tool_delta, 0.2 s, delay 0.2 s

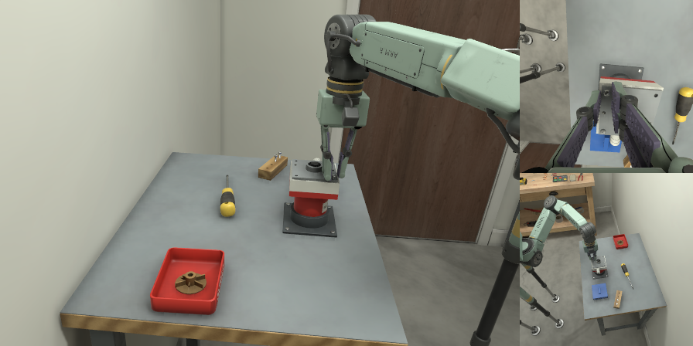R 158 333 736, 0 100 -1, -100 0 0, 15. Base. Camera 473, 2 43 90, 100 -4 0

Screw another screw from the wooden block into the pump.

R500502502500500475492 B500500500
